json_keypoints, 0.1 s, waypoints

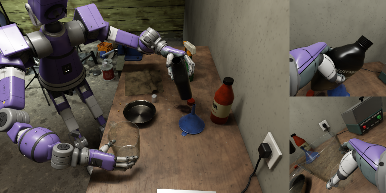R 639 -39 60, -14 88 -45, 99 16 0, 96, tips 15 -14 122, 21 109 122, 4 105 125, -13 103 122. L 625 288 248, 64 -36 -68, -66 -71 -25, 51, tips 14 -12 124, 20 -77 125, 4 -78 126, -13 -78 122. Camera 1058 -225 706, -61 45 -65, 63 77 -6
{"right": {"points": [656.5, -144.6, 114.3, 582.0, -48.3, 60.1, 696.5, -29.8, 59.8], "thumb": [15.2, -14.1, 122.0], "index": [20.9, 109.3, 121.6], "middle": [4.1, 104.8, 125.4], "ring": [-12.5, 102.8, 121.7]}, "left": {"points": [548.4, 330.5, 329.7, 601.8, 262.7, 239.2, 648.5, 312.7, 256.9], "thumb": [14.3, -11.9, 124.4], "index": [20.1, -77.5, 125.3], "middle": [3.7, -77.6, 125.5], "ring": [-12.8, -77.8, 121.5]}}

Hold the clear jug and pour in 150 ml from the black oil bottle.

{"right": {"points": [656.2, -144.9, 114.9, 584.0, -48.3, 60.7, 694.0, -30.4, 60.5], "thumb": [13.4, -9.9, 123.0], "index": [21.0, 107.5, 122.2], "middle": [4.7, 100.1, 125.9], "ring": [-12.6, 103.4, 121.7]}, "left": {"points": [558.0, 318.0, 334.4, 607.7, 255.1, 240.8, 648.5, 290.8, 255.3], "thumb": [15.9, -43.9, 117.4], "index": [20.0, -58.3, 121.6], "middle": [3.9, -66.6, 122.5], "ring": [-12.3, -75.1, 120.6]}}
